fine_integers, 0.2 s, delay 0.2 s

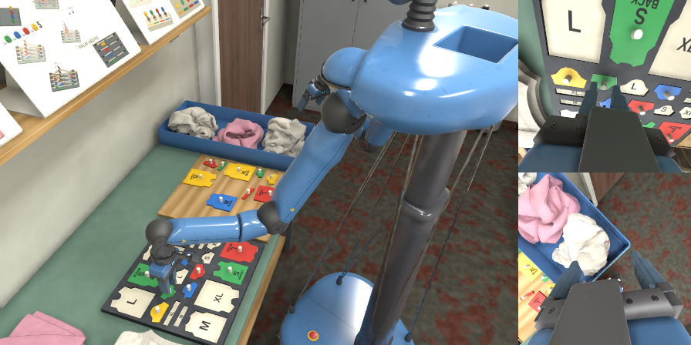R 517 -308 227, 41 -9 -91, -21 -98 0, 94. L 349 624 54, 0 0 -100, 38 -93 0, 28. Base. Camera -355 1058 1105, 51 -60 -62, -75 -66 2
51715,-30806,22732,30081,-3155,6672,9400,34877,62397,5443,-30814,-6034,-38,2788,0,0,0

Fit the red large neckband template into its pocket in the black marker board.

51715,-30825,22724,30084,-3155,6672,9400,36473,56461,6640,-30843,-5910,-27,2788,4,-2,0
